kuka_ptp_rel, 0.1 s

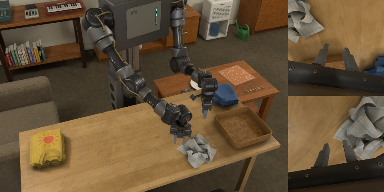R joints 43 -7 -31 37 -55 -70 -56, 561 -47 843, 0 0 -100, 68 73 0, 35. L joints 17 -7 -2 88 -22 -106 -102, 511 169 902, 1 0 -100, -80 60 0, 38. Torso joints 924. Base. Camera 1330 -777 2037, -64 42 -64, 54 84 0

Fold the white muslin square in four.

R: PTP_REL {A1 -1.43, A2 -0.35, A3 1.99, A4 1.70, A5 2.84, A6 -2.11, A7 -3.67}
